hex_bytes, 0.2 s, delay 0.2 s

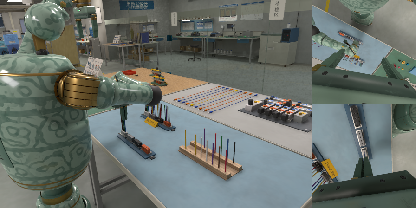R -198 474 1132, 1 100 1, -82 1 -57, 4. L -319 36 1102, 0 100 0, -75 0 66, 110. Base. Camera 1405, -2 34 94, 100 6 0

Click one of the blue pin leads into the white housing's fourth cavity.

800800800800800800C44800800800800800800000800800800
